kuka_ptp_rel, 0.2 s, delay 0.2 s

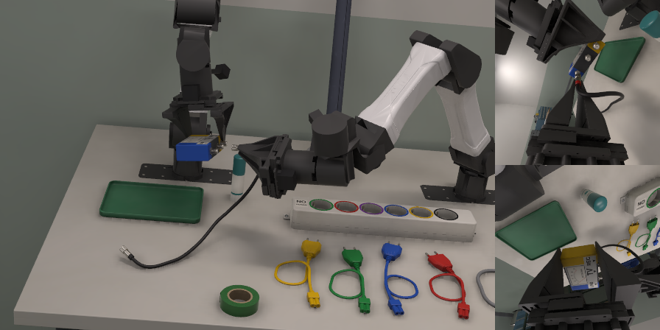R joints 2 -33 123 78 82 14, 190 -261 143, 21 15 -97, 18 97 18, 60. L joints 47 35 94 -21 31 86, 289 -192 168, -29 -94 -16, -14 21 -97, 8. Camera 1625 -232 762, -91 3 -42, 0 100 8

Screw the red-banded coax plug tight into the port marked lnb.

R: GRIP(49.6)
L: PTP_REL {A1 0.01, A2 -0.02, A3 0.05, A4 -0.32, A5 0.25, A6 0.28}
L: GRIP(0.0)
